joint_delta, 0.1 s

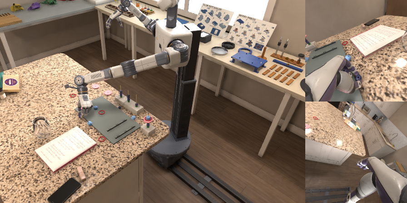R joints -33 64 75 119 84 -97 3, 338 -525 261, 0 0 -100, 100 0 0, 96, tips 15 -12 123, 21 106 124, 4 106 125, -13 107 122, -28 104 102. L joints 81 1 -118 23 -107 85 -34, 742 253 17, 35 13 -93, 35 -94 0, 6, tips 15 -30 124, 16 -58 125, 7 -44 72, -10 -40 64, -21 -39 58. Torso joints 762. Base. Camera 717 1505 1072, -27 -74 -62, -95 32 3

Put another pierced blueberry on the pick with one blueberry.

R500499501501500499500500 L546548502612502532541494t500492498i501506498m500500497r500500497l501499497 B500500500
